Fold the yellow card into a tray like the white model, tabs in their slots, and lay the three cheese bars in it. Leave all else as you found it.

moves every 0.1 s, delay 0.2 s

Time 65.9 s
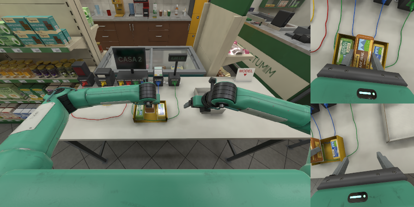C550 R553615339487590543599513503090e646578285 L491626354498588547600500503054e399585323 E500550

R499499499
hold
hold
R498499499 L498498499
R497499499 L497499499
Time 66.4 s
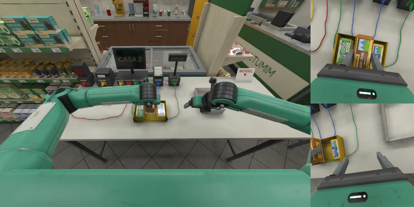C550 R553615339487589543599513503090e647578285 L491626354498588547600500503054e400585323 E500550

hold
hold
hold
L500506498e499500500
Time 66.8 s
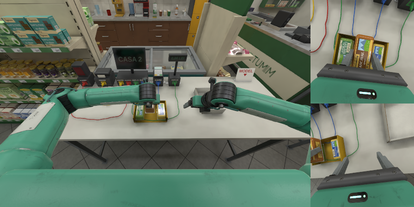C550 R552615339487590543599513503090e646578285 L491626355498588547600500503054e399585323 E500550

R499499499 L500515497499500499500
L499522498
L499524498500500500500
L499524498
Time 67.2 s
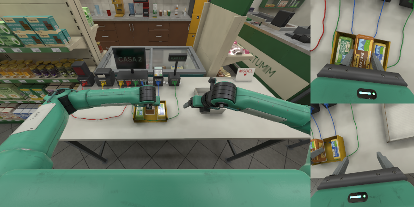C550 R552615339487589543599513503090e646578286 L491632354499589546600499503054e399588322 E500550

L500521498
L500517499
L499513499
L499509499
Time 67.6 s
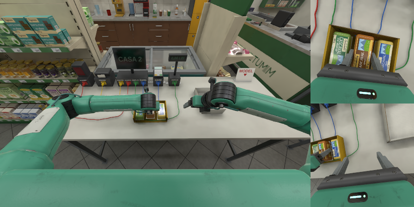C550 R552615339487589543599513503090e646578286 L491641354499588547600500503054e399592321 E500550

L499505499
hold
L500500499500500500506
hold
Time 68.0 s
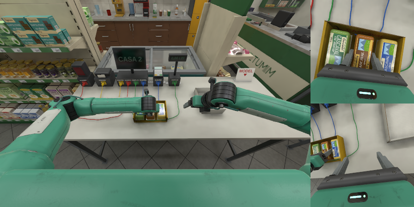C550 R552615339487589543599513503090e646578286 L491645354499588547600500503054e399594320 E500550

hold
L499500499
L498498499
R499499499 L499492499
L499485499
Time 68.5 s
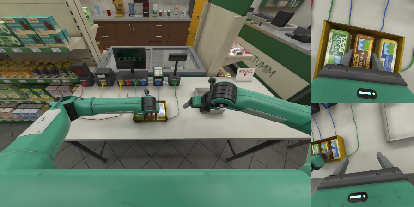C550 R552615339487589543599513503090e646578286 L491645354499588547600500503060e400594320 E500550

L499479499
L499473498
L498465499e499481507
L494460498e494477506
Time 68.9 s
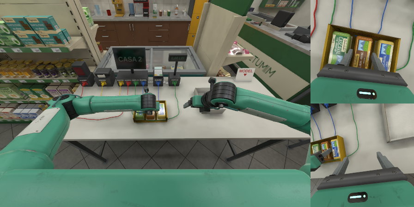C550 R552615339487589543599513503090e646578286 L491640354499588547600500503060e399592321 E500550

L478464493499500499500
L461473487499500497530
L449483484499500496500
L445490483499500496500
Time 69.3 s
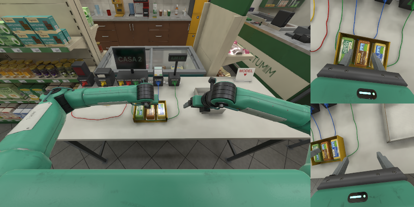C550 R552615339486589543599514503090e646578285 L487625353499589546600499503060e395584321 E500550

L446493483499500497500
L447494483499500497500e445488453
L446494484498500497500e448483448
L447494484498500497500e452481444
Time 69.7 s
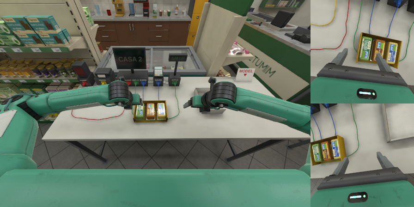C550 R553615339487589543599513503090e647578286 L465619346505589545600493503090e371580306 E500550

L452494484499500497500
L458494486499500497500
L467496490499500498500
L477497493499500499500
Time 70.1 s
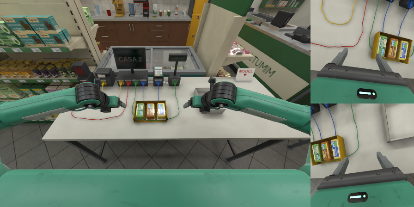C550 R553615339487589543599513503090e647578286 L442617339509590543599488503090e351573282 E500550

L489498496
L497499498500500500500
hold
hold
